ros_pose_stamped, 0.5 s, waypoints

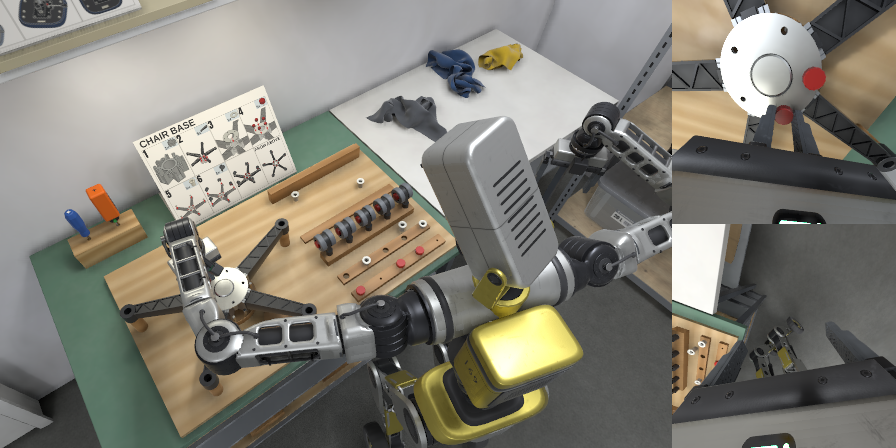R 300 -380 257, 0 0 -100, -57 -82 0, 110. L 395 558 118, 0 0 -100, -39 92 0, 24. Base. Camera -231 401 1124, 55 -18 -81, -31 -95 -1
right_pose: {position: {x: 0.3000, y: -0.3803, z: 0.2574}, orientation: {x: -0.954, y: 0.301, z: 0.001, w: 0.001}}
right_gripper: {position: 0.1100}
left_pose: {position: {x: 0.3947, y: 0.5576, z: 0.1180}, orientation: {x: 0.198, y: -0.980, z: 0.001, w: 0.001}}
left_gripper: {position: 0.0236}
base: {forward: 0.0000, left: 0.0000, turn_left: 0.000}

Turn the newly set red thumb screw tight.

right_pose: {position: {x: 0.3002, y: -0.3801, z: 0.2574}, orientation: {x: -0.954, y: 0.301, z: 0.001, w: 0.001}}
left_pose: {position: {x: 0.3956, y: 0.5585, z: 0.1177}, orientation: {x: 0.331, y: -0.944, z: 0.001, w: -0.001}}
left_gripper: {position: 0.0386}
